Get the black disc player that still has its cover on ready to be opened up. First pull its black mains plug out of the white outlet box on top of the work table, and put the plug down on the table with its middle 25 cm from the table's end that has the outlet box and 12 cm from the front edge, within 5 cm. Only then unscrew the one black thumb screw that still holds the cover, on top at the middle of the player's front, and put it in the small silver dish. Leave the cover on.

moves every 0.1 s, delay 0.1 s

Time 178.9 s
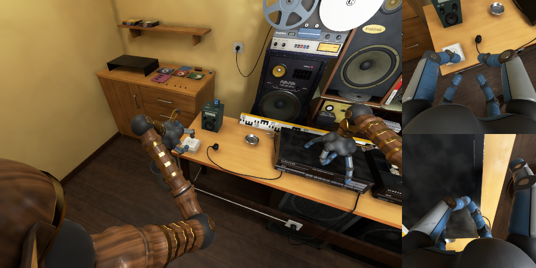C541 R657669395500600500403500474000t500491680i619500675m499507679r381500675e642593291 L484651419548571551586450488062t500541679i540500678m500460679r459500679e502654311

R499499498500547500500i507500496
R499499499500547500500r496500498
R499500499500547500500t500503498e494502505
R499499499500547500500i501500499m501497498r499500499
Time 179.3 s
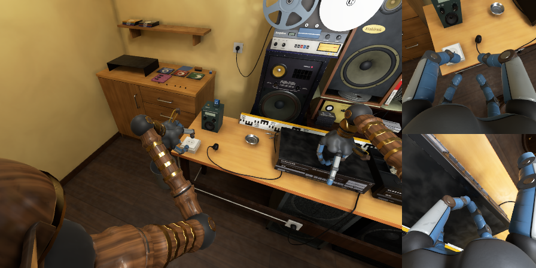C541 R657669395500600500411500545000t500491679i630500669m499507678r370500670e641595291 L484651419548571551586450488062t500541679i540500678m500460679r459500679e502654311

R499498499500547500500
R498499499500547500500
R499499498500548500500e494502505
R499499498500548500500r499500500
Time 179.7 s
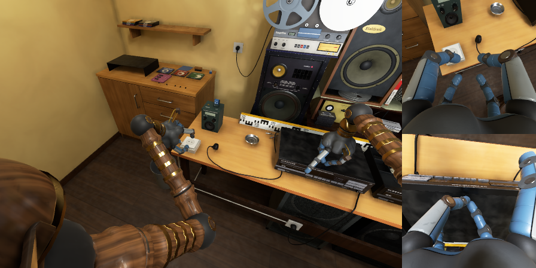C541 R656669395500600500472500596000t500491679i631500669m499507678r369500669e640597291 L484650419548571551586450488062t500541679i540500678m500460679r459500679e502654311

R499499499500547500500
R499500499500547500500
R499499499500547499500e494502505
R498499499500547499500
